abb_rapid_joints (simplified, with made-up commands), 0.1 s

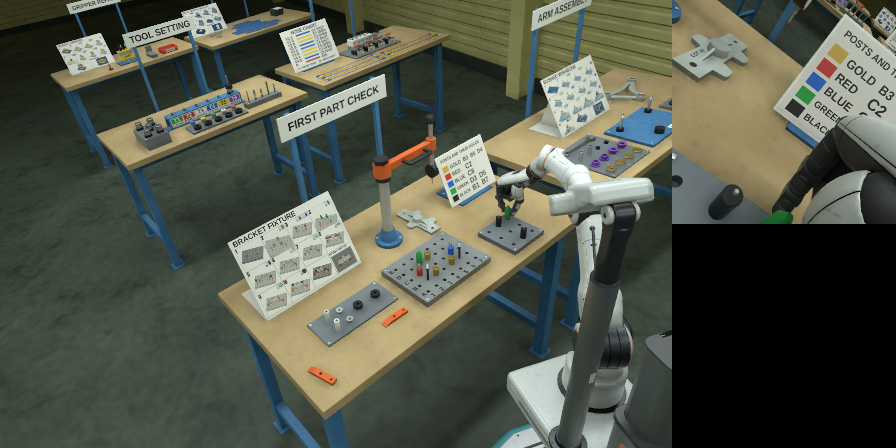R joints 21 36 71 19 58 -77, 777 -159 66, 1 1 -100, 92 39 1, 4, tips 22 48 177, 22 85 178, 9 61 101, -14 57 90, -30 56 81. Torso joints 406. Base. Camera -630 732 1211, 81 -13 -57, -25 -96 -14
MoveAbsJ [21.2,35.8,71.2,18.6,58.0,-76.9], v10, fine, tool0;
g_MoveTo 3.9;
Set_thumb [21.8,47.9,176.5];
Set_index [22.4,85.2,178.3];
Set_middle [9.1,61.1,101.0];
Set_ring [-13.7,57.2,89.6];
Set_little [-29.9,55.7,80.9];
Set_torso [405.8];
Set_base [0.0,0.0,0.0];

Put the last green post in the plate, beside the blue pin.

MoveAbsJ [20.8,34.2,69.0,15.7,61.5,-74.9], v200, fine, tool0;
g_MoveTo 0.0;
Set_thumb [23.4,67.7,170.7];
Set_index [25.2,67.3,172.4];
Set_middle [9.1,61.2,96.4];
Set_ring [-13.7,57.2,85.6];
Set_little [-29.2,56.7,77.3];
